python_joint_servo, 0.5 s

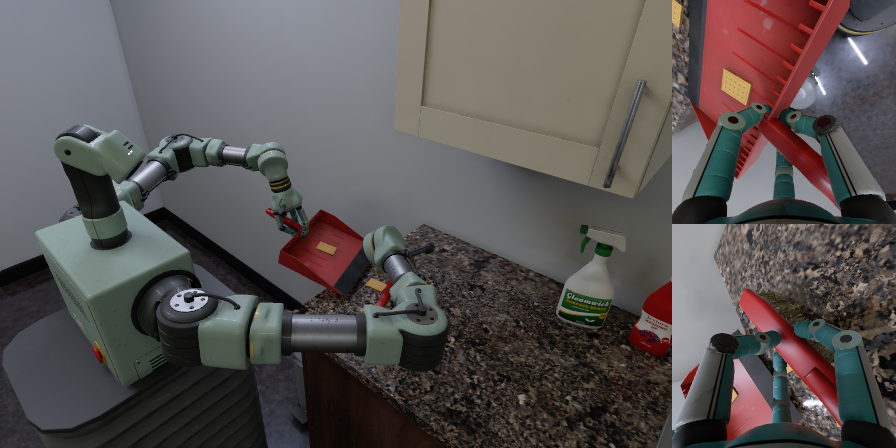R joints 84 50 -89 106 -141 65 27, 628 -206 77, 62 24 -75, -70 -27 -66, 25, tips 0 -13 141, 23 9 146, -23 7 145. L joints 95 35 -93 98 -111 89 -158, 538 111 94, 10 -23 -97, -96 24 -15, 1, tips 0 3 145, 12 -9 146, -7 -4 146. Torso joints 384. Camera -151 -754 810, 60 60 -53, 70 -71 -2
right.servo_j([1.461, 0.867, -1.550, 1.849, -2.452, 1.128, 0.471])
right.gripper.move(0.025)
right.move_thumb(0.000, -0.013, 0.141)
right.move_index(0.023, 0.009, 0.146)
right.move_middle(-0.023, 0.007, 0.145)
left.servo_j([1.666, 0.604, -1.627, 1.706, -1.934, 1.553, -2.758])
left.gripper.move(0.001)
left.move_thumb(0.000, 0.003, 0.145)
left.move_index(0.012, -0.009, 0.146)
left.move_middle(-0.007, -0.004, 0.146)
torso.move(0.384)

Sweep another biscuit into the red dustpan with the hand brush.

right.servo_j([1.409, 0.764, -1.564, 1.922, -2.636, 1.233, 0.632])
right.gripper.move(0.010)
right.move_thumb(0.000, -0.010, 0.140)
right.move_index(0.003, 0.004, 0.137)
right.move_middle(-0.004, 0.003, 0.137)
left.servo_j([1.666, 0.556, -1.664, 1.635, -1.943, 1.570, -2.807])
left.gripper.move(0.041)
left.move_thumb(0.000, -0.026, 0.122)
left.move_index(-0.025, 0.016, 0.107)
left.move_middle(0.024, 0.017, 0.117)
